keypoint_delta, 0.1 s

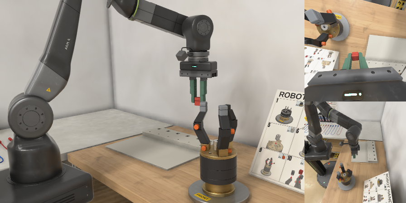R 139 209 1071, -1 100 0, -80 -1 60, 21. Base. Camera 466, -1 19 98, 100 4 0

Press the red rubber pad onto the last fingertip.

R527478453482499507517500487 B500500500
